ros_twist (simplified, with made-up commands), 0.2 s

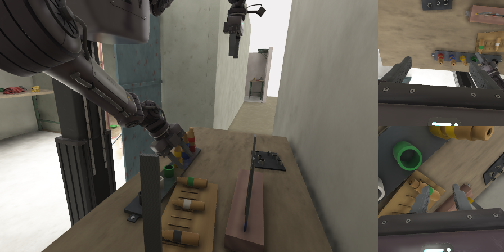R 292 38 87, 48 34 -81, 33 78 53, 43. L 398 292 449, 0 0 -100, 0 -100 0, 110. Base. Camera 505 -512 379, -33 90 -28, 94 34 2

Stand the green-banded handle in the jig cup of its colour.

right_twist: {linear: {x: 0.032, y: -0.023, z: -0.010}, angular: {x: -0.51, y: -0.30, z: 0.35}}
right_gripper: {position: 0.043}
left_twist: {linear: {x: 0.001, y: 0.002, z: -0.001}, angular: {x: 0.00, y: 0.00, z: 0.00}}
left_gripper: {position: 0.110}
cmd_vel: {linear: {x: 0.000, y: 0.000}, angular: {z: 0.00}}
